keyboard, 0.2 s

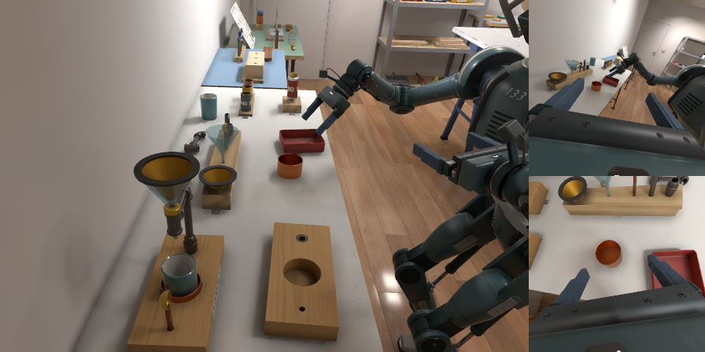R 169 512 1147, -63 75 -19, -29 -1 96, 104. L 347 324 646, -31 7 95, 95 -6 32, 110. Base. Camera 669, 2 53 85, 100 -3 0

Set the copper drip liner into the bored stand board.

R> a16 f37 s23 i1 q1 l5
